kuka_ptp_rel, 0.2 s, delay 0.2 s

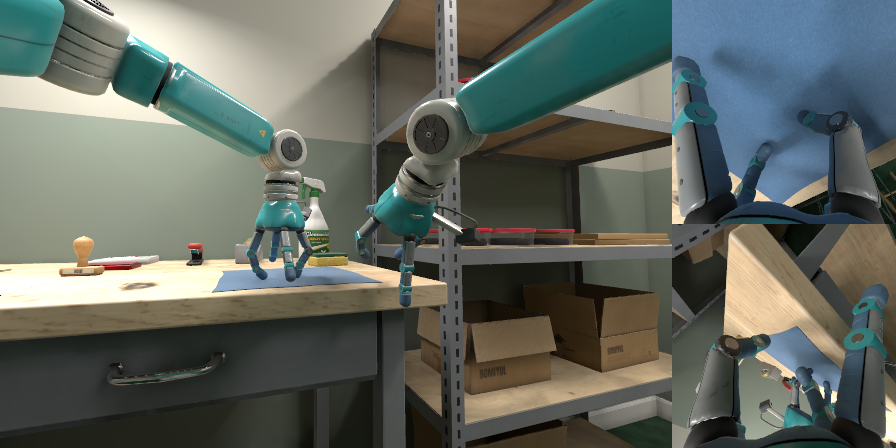R joints 116 8 -96 52 99 -36 -60, 607 194 950, 51 53 -68, -70 71 2, 44, tips 0 -29 123, 93 0 112, 0 28 123, -94 0 110. L joints 120 63 -125 75 -56 71 -21, 570 374 913, 5 5 -100, 75 -67 1, 43, tips 0 29 123, 96 0 109, 0 -28 123, -96 0 109. Torso joints 309. Camera 157 42 975, 88 47 5, 47 -88 0

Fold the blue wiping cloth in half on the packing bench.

R: PTP_REL {A1 -0.03, A2 -0.06, A3 0.03, A4 -0.12, A5 0.04, A6 -0.03, A7 -0.10}
R: GRIP(44.2)
L: PTP_REL {A1 -0.64, A2 -1.62, A3 0.84, A4 -1.32, A5 0.49, A6 0.00, A7 -0.13}
L: GRIP(44.2)
